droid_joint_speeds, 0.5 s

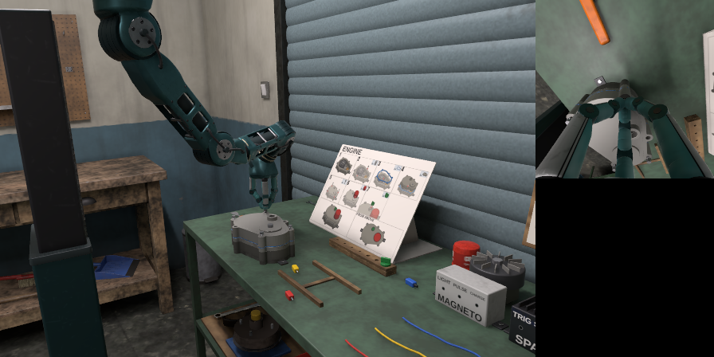R joints -18 30 68 40 -109 80, 482 197 111, 0 0 -100, 61 -80 0, 0, tips 0 -8 153, 7 4 154, -6 3 152. Torso joints 831. Base. Camera -110 -996 520, 44 87 -24, 89 -46 -5

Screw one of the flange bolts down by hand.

[0.02, -0.20, 0.25, 0.03, 0.55, 0.75, 1.00, 0.000, 0.011, -0.008, -0.014, -0.008, -0.013, 0.014, -0.007, -0.012, -0.001, 0.000, 0.000, 0.000]
